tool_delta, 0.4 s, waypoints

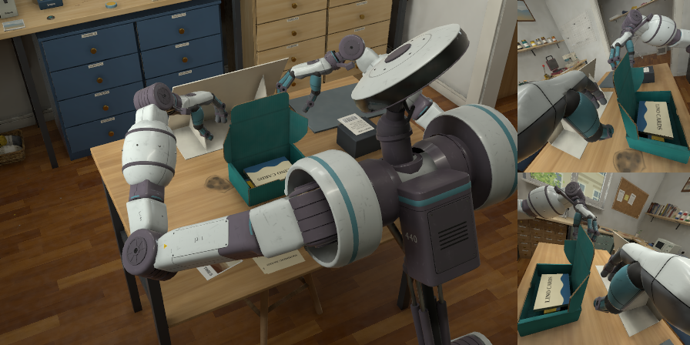R 92 1036 1668, -31 92 -23, -95 -29 13, 52, tips 21 22 153, 30 94 155, 6 95 154. L -160 1036 1542, 37 92 11, -47 29 -84, 52, tips 21 -22 153, 30 -94 154, 6 -95 154. Base. Camera 2101, -2 62 78, 100 2 0

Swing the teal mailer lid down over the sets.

R536510513493504512501t500500500i500499500m500499500 L536489514506503487500t500500500i500499500m500501500 B500500500
